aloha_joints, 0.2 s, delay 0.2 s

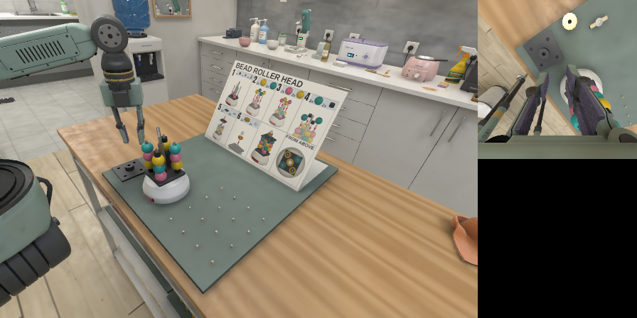R joints -95 107 65 118 62 102 -81, 547 192 142, 0 -1 -100, 78 -63 0, 28. Torso joints 602. Base. Camera 241 -349 470, 69 44 -57, 57 -82 6
[-1.651, 1.874, 1.133, 2.054, 1.084, 1.788, -1.414, 0.23, 0.602, 0.000, 0.000, 0.000]

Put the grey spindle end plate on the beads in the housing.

[-1.747, 1.822, 1.262, 2.116, 1.192, 1.689, -1.320, 0.23, 0.603, 0.000, 0.000, 0.000]
